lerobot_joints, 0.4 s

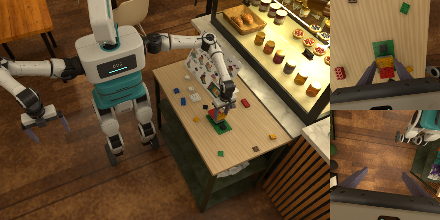R joints -8 119 25 106 -58 95 -154, 366 -392 1150, 0 0 -100, 0 100 0, 128. L joints 76 75 -89 86 -93 77 13, 435 498 869, 0 0 -100, 3 -100 0, 63. Torso joints 395. Base. Camera 1146 -160 2146, -56 23 -80, 41 91 -2
{"right_j1.pos": -8.5, "right_j2.pos": 118.8, "right_j3.pos": 24.9, "right_j4.pos": 106.4, "right_j5.pos": -58.4, "right_j6.pos": 95.0, "right_j7.pos": -153.6, "right_grip.pos": 100, "left_j1.pos": 76.1, "left_j2.pos": 75.4, "left_j3.pos": -89.4, "left_j4.pos": 86.4, "left_j5.pos": -92.8, "left_j6.pos": 77.1, "left_j7.pos": 13.1, "left_grip.pos": 49, "t1.pos": 395.2, "forward.pos": 0.0, "left.pos": 0.0, "turn_left.pos": 0.0}

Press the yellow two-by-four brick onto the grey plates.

{"right_j1.pos": -8.5, "right_j2.pos": 118.8, "right_j3.pos": 24.9, "right_j4.pos": 106.4, "right_j5.pos": -58.4, "right_j6.pos": 95.0, "right_j7.pos": -153.6, "right_grip.pos": 100, "left_j1.pos": 73.9, "left_j2.pos": 74.5, "left_j3.pos": -90.1, "left_j4.pos": 85.4, "left_j5.pos": -93.2, "left_j6.pos": 74.2, "left_j7.pos": 13.1, "left_grip.pos": 41, "t1.pos": 395.2, "forward.pos": 0.0, "left.pos": 0.0, "turn_left.pos": 0.0}
